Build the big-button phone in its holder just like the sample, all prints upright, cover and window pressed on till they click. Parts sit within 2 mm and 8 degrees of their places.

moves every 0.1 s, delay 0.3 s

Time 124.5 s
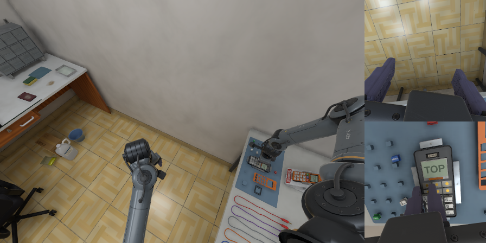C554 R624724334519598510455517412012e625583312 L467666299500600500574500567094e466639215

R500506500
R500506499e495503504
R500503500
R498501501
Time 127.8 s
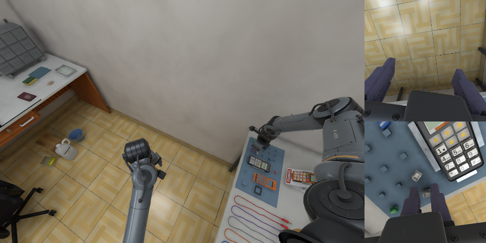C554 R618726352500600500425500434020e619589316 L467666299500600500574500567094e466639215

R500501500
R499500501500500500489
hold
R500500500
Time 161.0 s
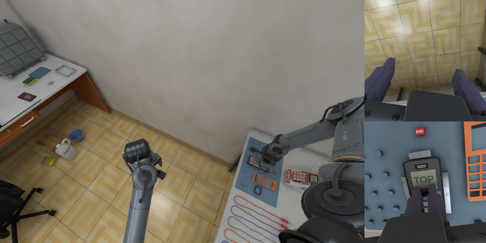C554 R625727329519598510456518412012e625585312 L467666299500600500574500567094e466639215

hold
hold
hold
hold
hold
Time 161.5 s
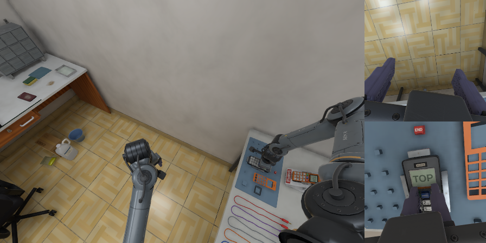C554 R624727329519598510456517412020e625585312 L467666299500600500574500567094e466639215

hold
R501500500
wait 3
R500496500
R501492499
R506492497499502503500
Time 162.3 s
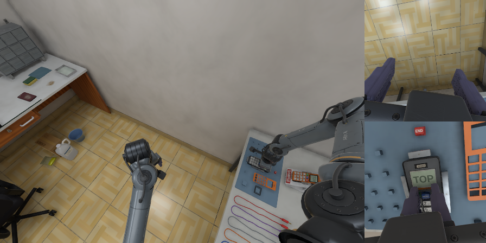C554 R625727329519598510456517412020e625585312 L467666299500600500574500567094e466639215

R513495492498503505500
R525498486497503506500
R534500481496504507500
R537501480496504507500
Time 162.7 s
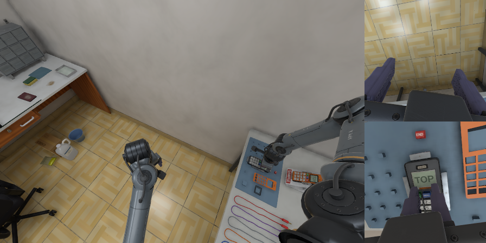C554 R626724328516598509454515413020e626582311 L467666300500600500574500567094e466639215

R534502482497504507500
R524504487498503507500
R514505491498502505500
R505503496498502503500
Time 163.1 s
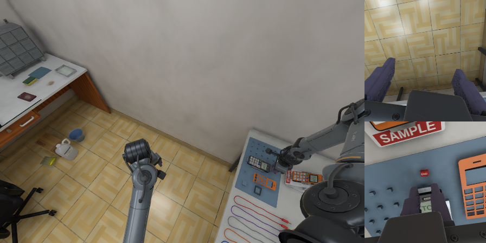C554 R641724320507600503448506415020e629579308 L467666299500600500574500567094e466639215

hold
hold
hold
R499505499
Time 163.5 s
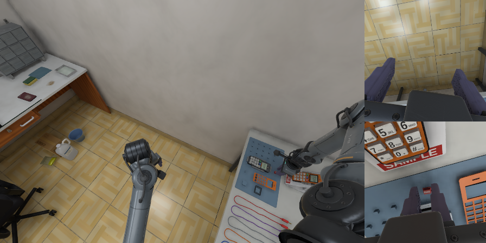C554 R646725317500600500445500417020e629582308 L467666299500600500574500567094e466639215

R499510498
R499510498
R500507500
R501504501
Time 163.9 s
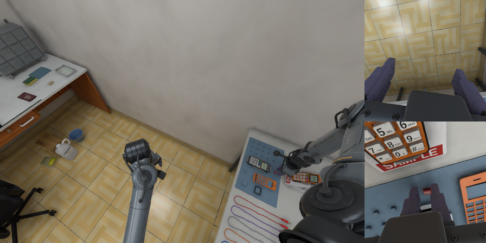C554 R646727316500600500445500417020e629583308 L467666300500600500574500567094e466639215

R500502500
R500501500
R500501500501500500489
hold
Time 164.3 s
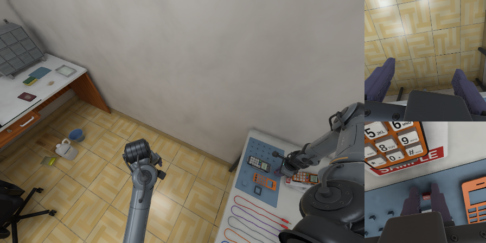C554 R646730316500600500445500417020e628586308 L467666299500600500574500567094e466639215

hold
hold
R500499500
R500496500
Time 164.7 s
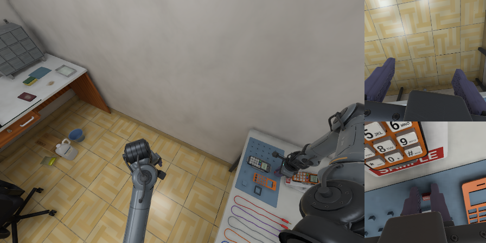C554 R646730316500600500445500417013e627587308 L467666299500600500574500567094e466639215

R500493500500500500497
R500489500500500500497
R499487501500499500497
R494489503501498498497
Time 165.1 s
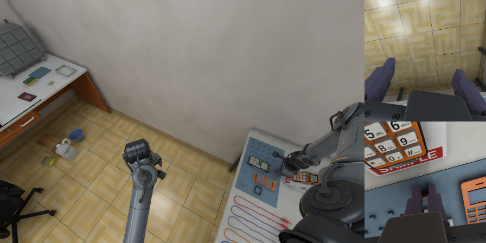C554 R646729316500600500445500417013e628586308 L467666299500600500574500567094e466639215

R486493506502497495497
R474496510502497494505
R464497514503497493500
R462498515503496492500
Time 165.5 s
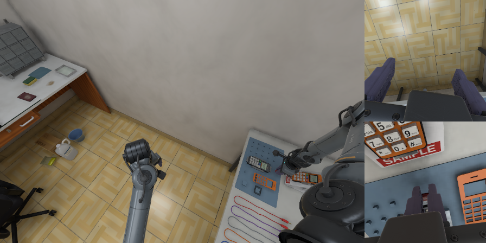C554 R644724317503600502447503416013e630580308 L467666299500600500574500567094e466639215

R465501513503496492500
R475504510503497494500
R485505506502497495500
R494503503
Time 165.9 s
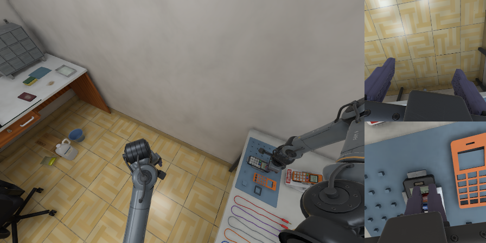C554 R629723323513599506452512413012e629579309 L467666299500600500574500567094e466639215

hold
R500500500
hold
hold
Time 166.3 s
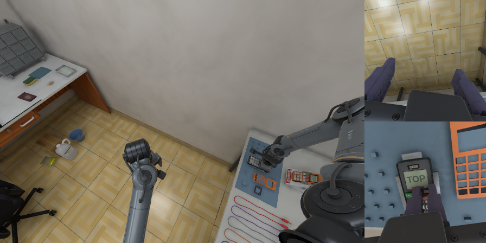C554 R623724325519598509456517412012e626582311 L467666299500600500574500567094e466639215

R500503499
R501506499501500500500
R500506500
R500504500
R499502500
R498501499
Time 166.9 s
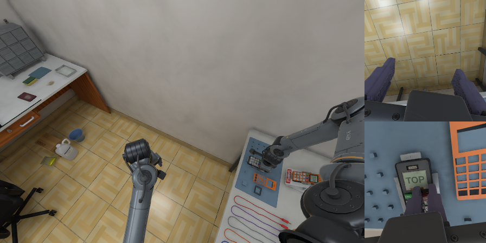C554 R623726325519598510456517412012e626584311 L467666299500600500574500567094e466639215

hold
hold
R499500499
hold
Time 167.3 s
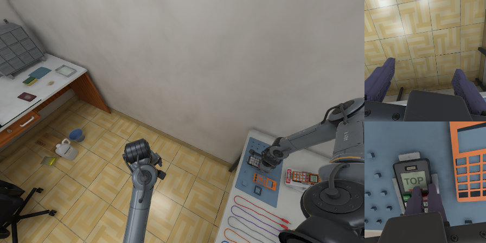C554 R623727325519598510456518412012e625585311 L467666299500600500574500567094e466639215

hold
R499500499499500500510
R499500499499500500508
hold
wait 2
